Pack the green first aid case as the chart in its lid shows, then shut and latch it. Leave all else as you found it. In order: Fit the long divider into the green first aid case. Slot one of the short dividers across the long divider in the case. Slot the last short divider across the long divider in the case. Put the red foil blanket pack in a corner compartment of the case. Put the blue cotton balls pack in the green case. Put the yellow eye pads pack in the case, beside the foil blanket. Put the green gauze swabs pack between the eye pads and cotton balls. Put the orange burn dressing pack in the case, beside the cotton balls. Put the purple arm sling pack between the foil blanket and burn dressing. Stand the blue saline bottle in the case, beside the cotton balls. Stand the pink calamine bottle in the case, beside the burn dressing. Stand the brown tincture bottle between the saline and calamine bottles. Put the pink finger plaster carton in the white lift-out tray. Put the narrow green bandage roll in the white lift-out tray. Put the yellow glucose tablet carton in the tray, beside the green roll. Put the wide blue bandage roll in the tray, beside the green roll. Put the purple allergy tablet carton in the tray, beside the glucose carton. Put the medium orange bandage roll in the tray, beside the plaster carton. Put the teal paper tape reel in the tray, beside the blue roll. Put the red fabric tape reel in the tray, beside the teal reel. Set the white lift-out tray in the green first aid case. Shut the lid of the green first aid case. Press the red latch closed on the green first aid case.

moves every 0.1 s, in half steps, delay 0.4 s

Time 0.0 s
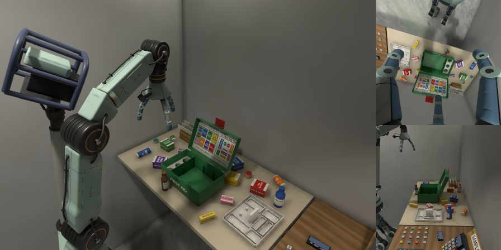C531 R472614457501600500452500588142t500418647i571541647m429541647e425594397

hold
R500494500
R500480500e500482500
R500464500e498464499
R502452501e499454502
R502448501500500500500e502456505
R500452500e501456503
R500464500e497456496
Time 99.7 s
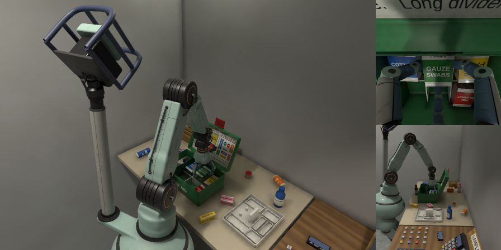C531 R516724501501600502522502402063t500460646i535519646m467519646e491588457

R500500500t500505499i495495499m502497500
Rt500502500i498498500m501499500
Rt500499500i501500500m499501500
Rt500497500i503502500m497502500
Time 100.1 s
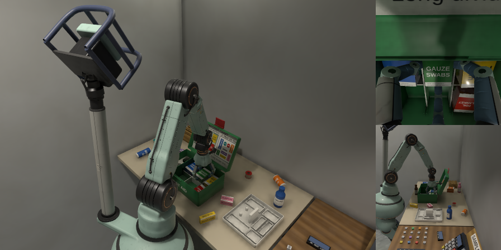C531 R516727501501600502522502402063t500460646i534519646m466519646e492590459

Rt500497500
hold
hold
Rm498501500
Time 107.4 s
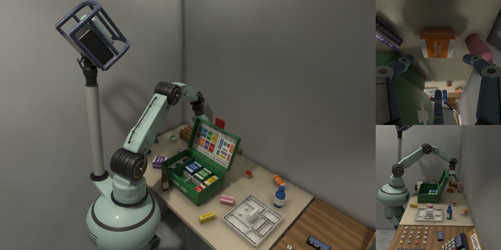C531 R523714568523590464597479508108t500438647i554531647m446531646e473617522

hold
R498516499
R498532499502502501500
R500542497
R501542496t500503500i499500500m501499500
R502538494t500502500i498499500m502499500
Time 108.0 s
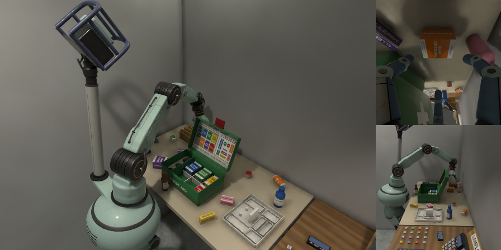C531 R523714568523590464597479508108t500438647i554531647m446531646e473617522

R504528495t500502500
R502518497
hold
hold
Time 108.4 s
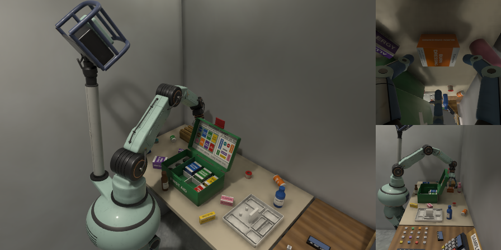C531 R523723567522591464598479507107t500439647i554531647m447530646e474621524

Rt500504500i495497500m506497500
Rt500511500i490494500m511494500
Ri490494500
Rt500508500i496497500m505497500
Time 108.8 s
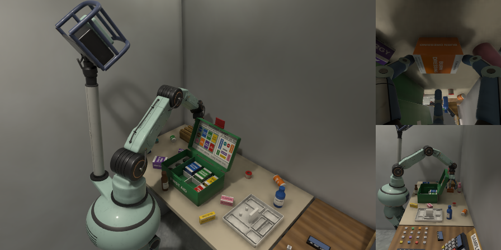C531 R523726567522591464598479507105t500440647i552530647m448530646e475622524

Rt500495500
Rt500498500i494495500m505497500
Rt500503500i489493499m509495499
Rt500507500i489493499m510494499
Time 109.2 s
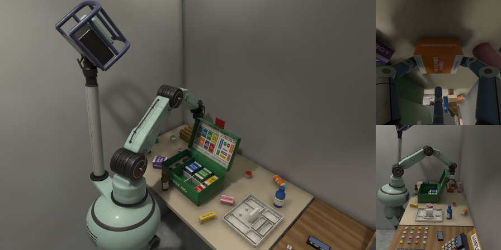C531 R523726567522591464598479507086t500448647i545527647m458524646e475622524

Rt500512499i488492498m511494498
Rt500513499i489490498m508495499
Rt500513499i490489498m506497499
Rt500509500i493488499m501500500
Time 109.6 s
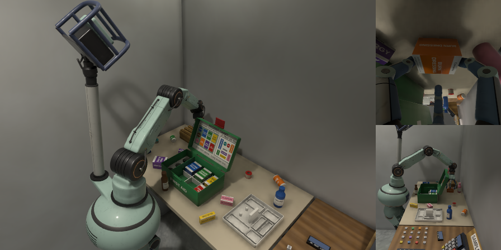C531 R523726567522591464598479507081t500445647i541525647m463521646e475622524

Rt500506500i496489499m497502501
R500496500t500504500i498491500m494503502
R495478503t500503500i498493500m493504502
R487458507500498500500i498495500
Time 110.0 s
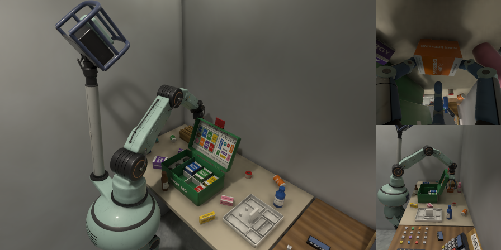C531 R523726567522591464598479507072t500448647i539527646m472516645e475622524

R466448511500494500500t500505500i496493499m498501500
R442446512502488501500t500509499i492491498m504498498
R418446514502484501500t500511499i488489498m508496498
R401444516500480503500t500512499i488489498m507496498
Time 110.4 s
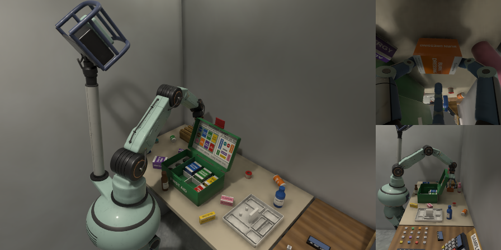C531 R522721567522591465598479508079t500447647i542525647m466520647e474619523

R394442518500480503500t500510499i490488498m503498499
R397444518500480503500t500507500i494489499m498501501
R395446516499478502500t500505500i496491499m495503501
R393454512499478502500t500504500i497493499m494503501
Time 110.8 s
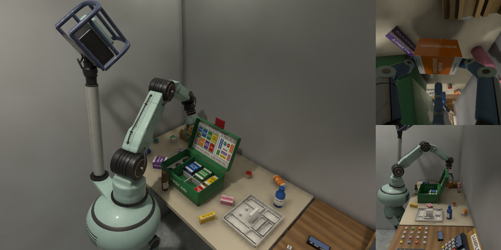C531 R508711570525591468596479517074t500448647i541526647m470518645e467611521

R397488495499476502500t500504500i497494500m495503501
R406528477499474502500
R429564461499474502500t500508500i493491499m502499500
R456582455499478502500t500510499i489489498m506496499
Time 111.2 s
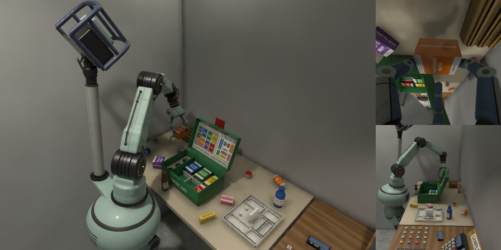C531 R484699574529592473592480533075t500447647i541525647m469518645e454601516

R473578463502484501500t500511499i487488497m507495498
R483564476502490501500t500510499i489488498m504497499
R492550488t500507500i492489499m499500500
R496542492t500506500i496491499m496503501
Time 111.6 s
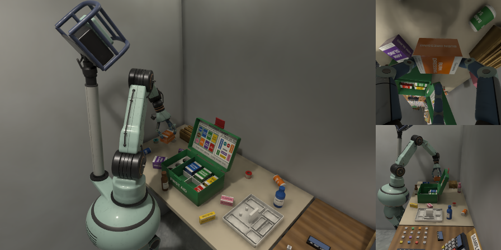C531 R466707569534591478584481550078t500447647i542526647m467519646e445597513

R498540496t500504500i497492500m494504501
R500534500500500500500t500504500i497494500
R500520500
Rt500507500i492491499m501499500
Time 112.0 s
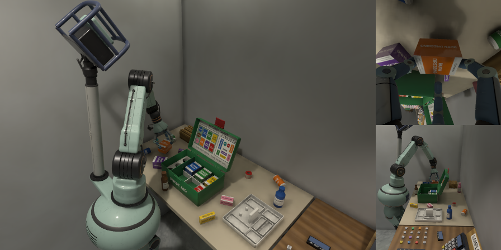C531 R463722564535592480581481556074t500447647i541526647m470517645e444600517

R500500500t500510499i488489498m506497499
Rt500511499i487488497m507496498
Rt500508499i491491498m504498499
Rt500502500i498497500m498501501
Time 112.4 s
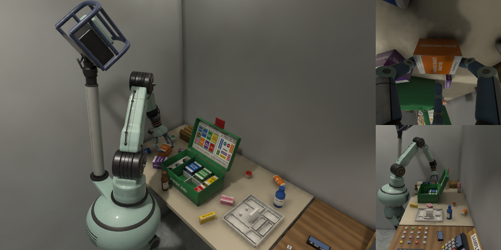C531 R463726563535592480581481556078t500447647i542525647m466519646e444602520

Rt500498500i503500500m494503501
Rt500496500i505501500m492504501
Rt500495500i506502500m492504500
Rt500489500i511504500m482511501
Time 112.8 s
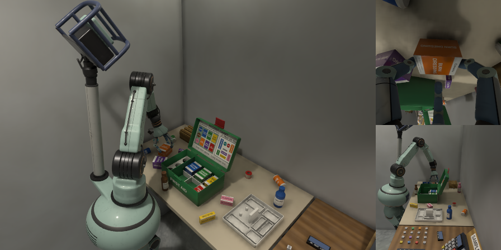C531 R463726564535592480581481556073t500447647i540526647m471517645e444602520

Rt500493500i508503500
Rt500499500i505502500
Ri501500500m495503500
Rt500503500
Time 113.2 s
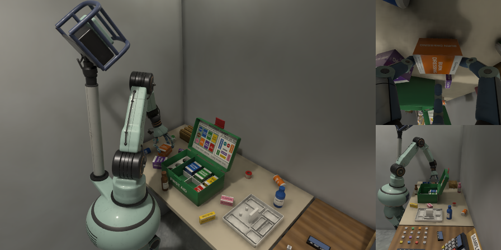C531 R463726564535592480581481556086t500443647i545528647m463521646e444602520

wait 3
R492482504
R485462509502502501500t500505500i496498500m504498500
R487458510508512506500
R492464507517526514500m504498500
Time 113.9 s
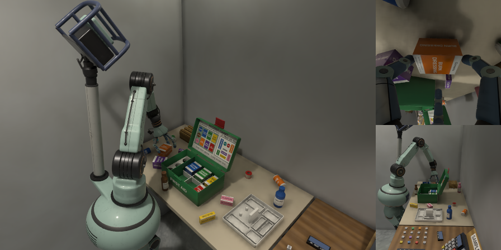C531 R463726564535592480581481556103t500440647i552530647m449530647e444602520

R499470502525542520500t500502500i496498500m504497500
R501476498529552525500i496498500
R503484500526552528500t500502500i496498500m503498500
R502490501522548527500t500503500
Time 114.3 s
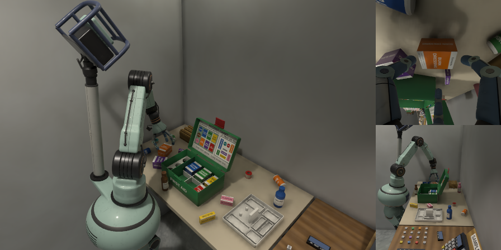C531 R460720565533593482583481552097t500444647i550529647m451528647e443599516

R502502501515534520500t500503500
R502510501507518511500t500501500i497498500m504498500
R501508498502508504500t500505500i492495499m508495499
R500502500t500501500i500499500m499500500
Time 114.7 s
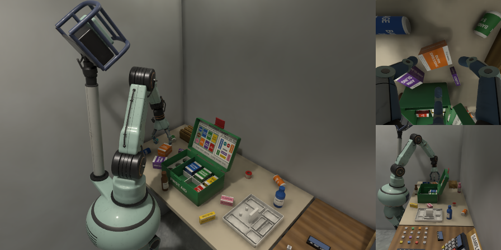C531 R460715566511599493598491516090t500446647i546527647m455526647e448593507

Ri502501500m497502500
hold
hold
hold
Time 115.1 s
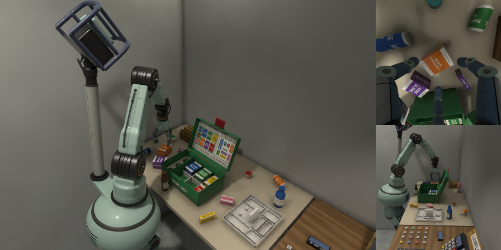C531 R460716566500600500600500497079t500450647i540523646m460523646e451592505

hold
R499518502502496501500
R499534502502492501500
R499542502
R499540502500496500500t500501500i499500500m501499500
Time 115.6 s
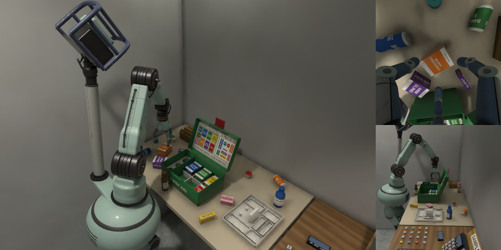C531 R460716566500600500600500498085t500449647i544525647m456525647e451592505

R500538500t500505500i494497500m506497500
R500530500t500501500i499500500m501500500
R500518500t500504500i495497500m505497500
Rt500499500i501500500m499500500
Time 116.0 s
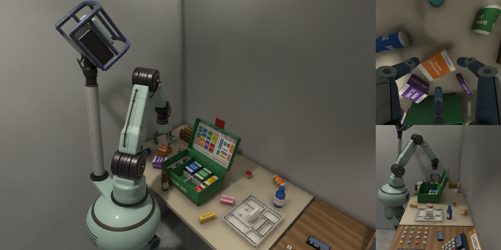C531 R459722566500600500600500501085t500449647i544525647m456525647e452594508

hold
Rt500505500i496497500m504497500
Rt500505500i496498500m504498500
Rt500505500i496498500m504498500
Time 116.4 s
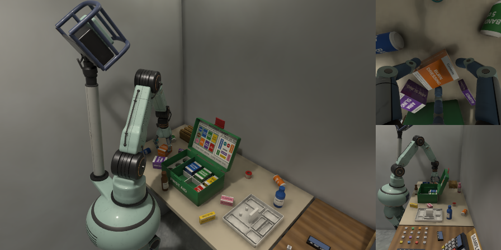C531 R459728566500600500600500502078t500453647i540523647m460524647e452598512

Rt500505500i495498500m504498500
Rt500505500i495497500m504498500
Rt500505500m504497500
Rt500502499m503498499
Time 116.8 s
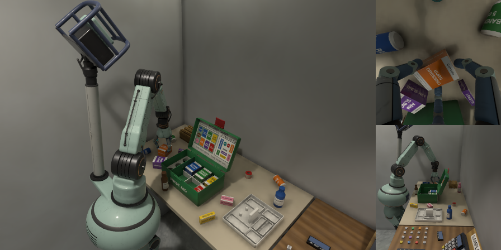C531 R459728566500600500600500502071t500457647i537521647m463522647e452598512

Rt500505499i493496498m507495498
Rt500507498i491495497m510494497
Rm509495498
Ri493496499
Ri494497499
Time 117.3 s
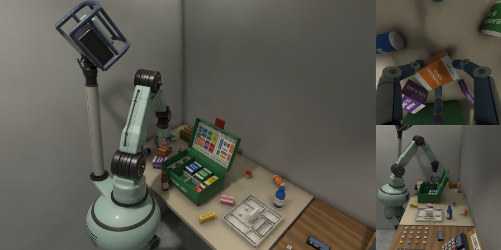C531 R459728566500600500600500502065t500459647i535520647m464521647e452598512

Rm507494499
R500496500
R500478497
R502458491502502501500
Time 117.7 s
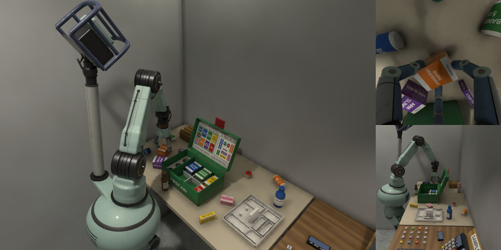C531 R459728566500600500600500502063t500460646i533519646m466521646e452598512

R510446472503504502500
R519442451505506507500
R525438430507508508500
R531436412508510509500
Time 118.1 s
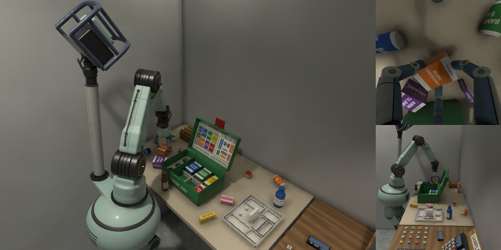C531 R459725566500600500600500502063t500460646i533519646m465521646e452595509

R531436407508512512500m507493498
R531436407508512512500
R533438406507510511500
R537440405508510512500
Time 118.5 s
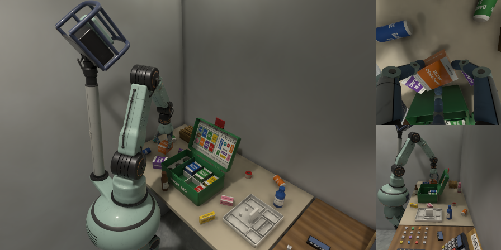C531 R464712554495600505600505497063t500460646i532519646m465520647e452584489

R541452403507512513500
R548464398507512513500
R555484398507512513500
R561502400507512513500
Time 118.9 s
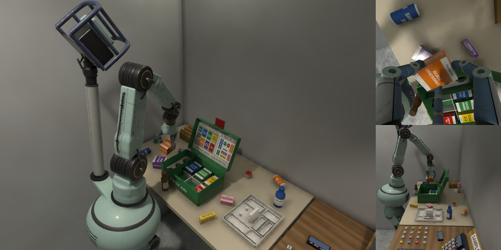C531 R470699536488599513599513490063t500460646i532519646m465520646e448578471

R562520409504512514500
R559528422504510511500
R546528442504506508500
R531522461501504506500
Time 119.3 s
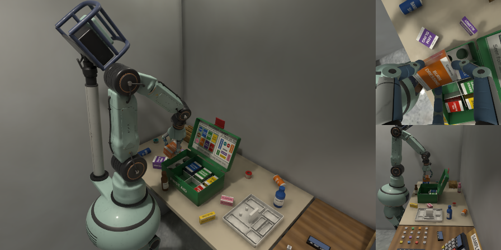C531 R481692511479595523595525481062t500460646i532519646m465520646e439576461

R516512480
hold
hold
R500500500
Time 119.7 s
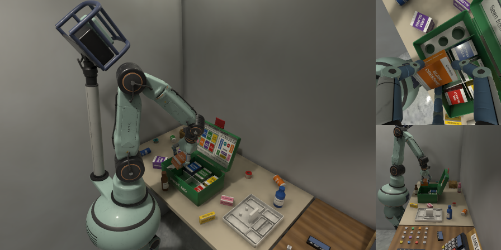C531 R491696497474592528592533477062t500460646i532519646m465520646e447577464

hold
Ri496497499m508493498
hold
hold
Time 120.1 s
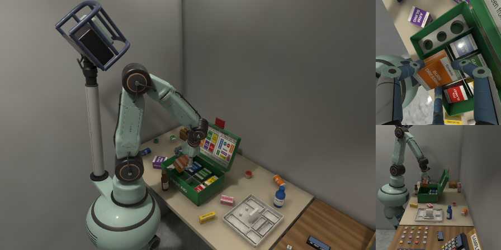C531 R493698495473592528591534476062t500460646i532519646m465520646e450577465

R497522500
R495546503
R494560508500500497500
R493566509
R493568509
R493566509
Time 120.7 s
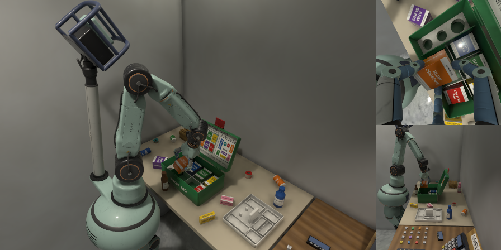C531 R493701495473592527591534476063t500460646i532519646m465520646e452578465

R495558506500500500500
R495546503
R496526502
hold
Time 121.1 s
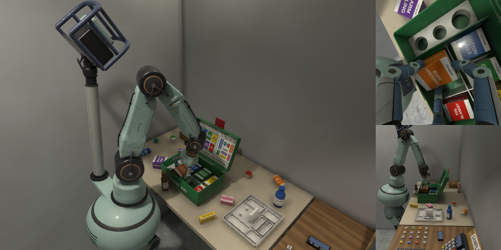C531 R491716497474593527591533476063t500460646i532519646m465520646e463581469

hold
hold
Rt500505499i498498499m506494498
Rt500502500i499499500m502498500
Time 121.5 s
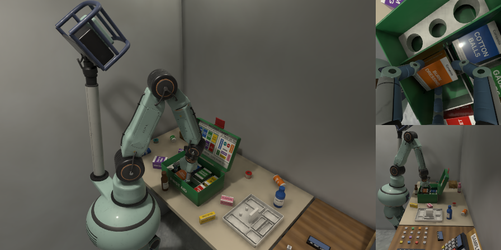C531 R490724497473593527591533476063t500460646i532519646m465520646e473586473

Rt500499500i501501500m499501500
Rt500497500i503502500m497502500
Rt500497500i503502500m497502500
Rm498501500
Ri503502500m499500500
hold
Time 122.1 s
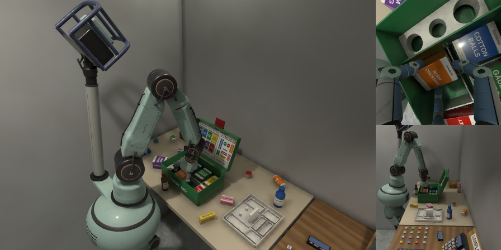C531 R490724497474593527591533476066t500458646i534520646m463521647e473586473

Ri502501500
Rt500499500
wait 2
R501478498
R500454500501496498500t500494500i506503500m495503500
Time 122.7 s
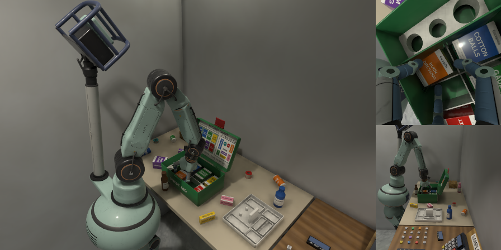C531 R490724497474593527591533476072t500456646i538522646m462522647e473586473

R485440516502484491500t500493500m494504500
R464432535500468484500i506503500
R448428553497454478500
R437434563497444475500
R431452571497438475500
